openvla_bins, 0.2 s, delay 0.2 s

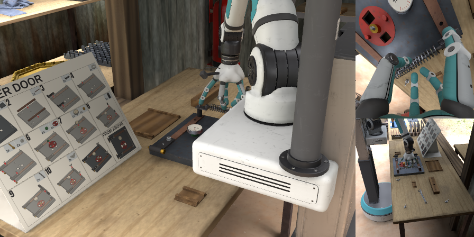R 176 -52 1454, -1 92 39, 53 -32 79, 28, tips 0 -24 146, 89 -29 145, 12 16 146, -13 17 146, -97 -31 142. Base. Camera 704, -3 -90 -44

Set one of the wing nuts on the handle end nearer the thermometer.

128 128 128 128 128 128 54 128 128 128 134 126 124 128 128 128 128 128 128 126 127 125 128 128 128
